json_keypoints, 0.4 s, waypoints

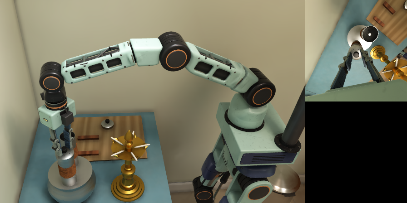R 693 91 290, 0 1 -100, -62 -78 -1, 33. Base. Camera 511 828 1053, -12 -78 -61, -99 10 6
{"arm": {"points": [692.3, 90.5, 410.0, 708.9, 111.7, 290.1, 676.3, 70.6, 289.8]}, "base": [0.0, 0.0, 0.000]}

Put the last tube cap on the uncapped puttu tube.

{"arm": {"points": [689.6, 81.0, 440.9, 706.3, 102.3, 321.1, 673.8, 61.2, 320.8]}, "base": [-0.1, -0.1, 0.000]}
